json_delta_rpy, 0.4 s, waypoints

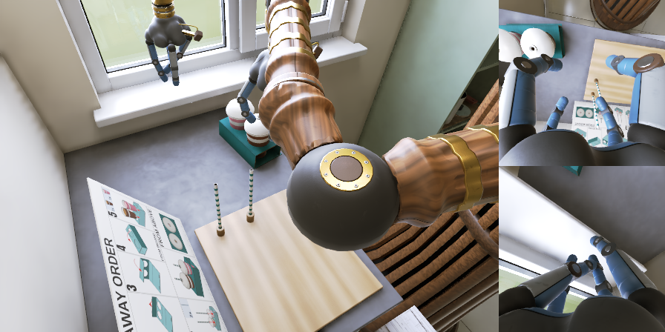R 819 -410 1062, 0 0 -100, 97 24 0, 0, tips 0 27 160, 32 5 189, -1 35 190, -32 3 189. L 530 -106 1106, 0 0 -100, -98 20 0, 110, tips 0 71 179, 62 0 179, 0 -58 179, -59 0 179. Base. Camera 630 488 1585, -4 -67 -74, -100 5 1

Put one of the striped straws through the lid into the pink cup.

{"right": {"position": {"x": 0.1, "y": -0.1, "z": 0.1}, "thumb": {"thumb_x": 0.0, "thumb_y": 1.1, "thumb_z": -1.0}, "index": {"index_x": 0.1, "index_y": 0.0, "index_z": 0.0}, "middle": {"middle_x": 0.0, "middle_y": -2.1, "middle_z": -0.9}, "ring": {"ring_x": 0.4, "ring_y": 0.2, "ring_z": 0.6}}, "left": {"position": {"x": 14.0, "y": 44.4, "z": 10.0}, "rotation": {"roll": 0.1, "pitch": 0.1, "yaw": 0.0}, "grip": 0.38, "thumb": {"thumb_x": 0.0, "thumb_y": -19.3, "thumb_z": 0.0}, "index": {"index_x": -20.2, "index_y": 0.0, "index_z": 0.0}, "middle": {"middle_x": 0.0, "middle_y": 19.1, "middle_z": 0.0}, "ring": {"ring_x": 19.1, "ring_y": 0.0, "ring_z": 0.0}}}
